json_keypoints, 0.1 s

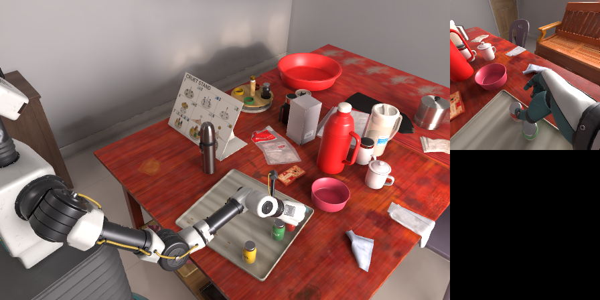R 671 -462 150, 58 25 -77, 39 -92 0, 31, tips 15 15 124, 15 79 125, 6 44 74, -10 40 66, -22 39 60. Base. Camera -125 -819 1124, 58 50 -64, 65 -76 0
{"arm": {"points": [601.0, -492.1, 242.3, 661.0, -438.3, 149.8, 681.1, -485.5, 149.6], "thumb": [15.2, 14.8, 123.8], "index": [15.3, 78.8, 125.1], "middle": [6.4, 43.7, 73.9], "ring": [-10.0, 40.3, 66.2], "little": [-21.6, 38.8, 59.8]}, "base": [0.0, 0.0, 0.000]}

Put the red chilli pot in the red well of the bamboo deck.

{"arm": {"points": [593.8, -492.2, 217.6, 651.9, -435.1, 125.9, 674.1, -481.4, 125.5], "thumb": [14.7, 15.1, 123.8], "index": [15.3, 78.3, 125.1], "middle": [6.2, 43.8, 73.6], "ring": [-10.1, 40.3, 66.3], "little": [-21.0, 38.9, 59.1]}}
